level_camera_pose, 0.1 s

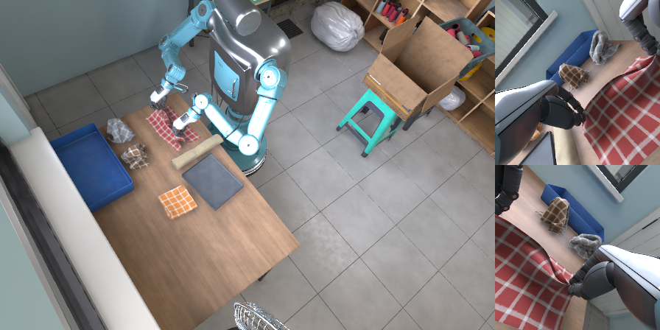R -252 1439 1089, -5 100 -4, -81 -7 -58, 0, tips 12 34 125, 18 48 124, 4 50 125. L -131 1430 945, -5 100 -4, 81 7 58, 0, tips 16 -47 123, 20 -60 124, 4 -43 121. Base. Camera 1505, 12 87 48, 99 -13 0
R437860522495600496419493442000t500500500i500500500m500500500 L467857486495600496581507558000t500500500i500500500m500500500 B500500500

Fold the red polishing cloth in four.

R437859523t506526490i502488494m501493496 L467857486494600495581507558000t502478489i500514495m500501499
